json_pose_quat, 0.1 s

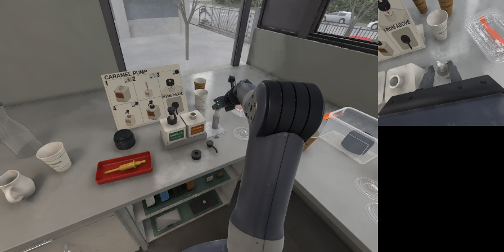R 670 -123 147, 69 16 -71, 24 -97 1, 35. Base. Head -10 40. Camera 25 138 590, 75 -13 -64, -17 -98 0
{"arm": {"position": [0.670, -0.123, 0.147], "rotation": [0.042, -0.918, -0.113, -0.379], "gripper": 0.035}, "base": [0.000, 0.000, 0.000], "head": [-0.174, 0.699]}

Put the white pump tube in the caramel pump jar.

{"arm": {"position": [0.671, -0.124, 0.147], "rotation": [0.041, -0.916, -0.113, -0.382], "gripper": 0.026}}
